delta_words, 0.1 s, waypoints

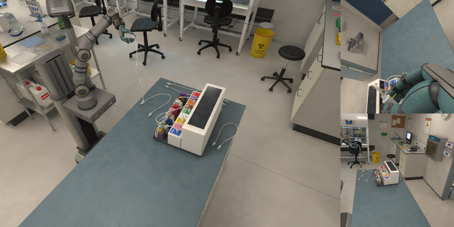R -226 570 1168, 92 11 -38, -36 61 -70, 8, tips 13 27 105, 20 48 105, 6 48 105. Base. Camera 1977, -1 72 69, 100 1 0

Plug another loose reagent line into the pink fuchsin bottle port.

R left 5 up 2 away 3 tipnear 1 close 8t502518494i499492497m499492496 B433501501
